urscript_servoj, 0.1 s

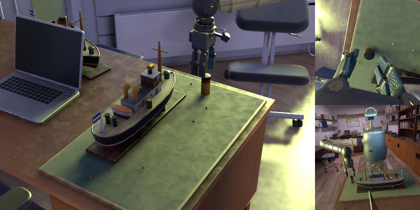R joints 101 35 81 100 -83 -86 47, 765 -80 853, 0 0 -100, -29 96 0, 56. Torso joints 495. Camera -207 948 1657, 63 -53 -56, -65 -76 -2
servoj([1.7573, 0.6155, 1.4153, 1.7448, -1.4417, -1.4963, 0.8205])
rq_move(128)
set_torso([0.495])

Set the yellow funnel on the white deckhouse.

servoj([1.7559, 0.6154, 1.4127, 1.7455, -1.4431, -1.4926, 0.8212])
